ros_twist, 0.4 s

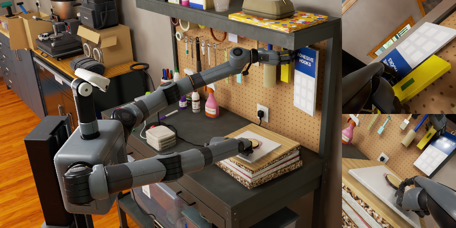R 561 389 95, 23 32 -92, 53 75 39, 0, tips 35 77 94, 30 111 120, 6 40 65, -13 37 60. L 733 680 453, 70 71 1, -71 70 0, 56, tips 17 -11 123, 27 -83 125, 6 -83 124, -16 -84 121. Camera 645 -1254 1115, -21 88 -44, 98 19 -8

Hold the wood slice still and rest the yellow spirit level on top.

right_twist: {linear: {x: 0.000, y: 0.000, z: 0.000}, angular: {x: 0.00, y: 0.00, z: 0.00}}
right_gripper: {position: 0.000}
right_thumb: {thumb_x: 0.000, thumb_y: 0.000, thumb_z: 0.000}
right_index: {index_x: 0.000, index_y: 0.000, index_z: 0.000}
right_middle: {middle_x: 0.000, middle_y: 0.000, middle_z: 0.000}
right_ring: {ring_x: 0.000, ring_y: 0.000, ring_z: 0.000}
left_twist: {linear: {x: 0.000, y: 0.000, z: 0.000}, angular: {x: 0.00, y: 0.00, z: 0.00}}
left_gripper: {position: 0.044}
left_thumb: {thumb_x: 0.000, thumb_y: -0.018, thumb_z: 0.000}
left_index: {index_x: -0.001, index_y: 0.016, index_z: 0.000}
left_middle: {middle_x: 0.000, middle_y: 0.018, middle_z: 0.000}
left_ring: {ring_x: 0.001, ring_y: 0.017, ring_z: 0.000}
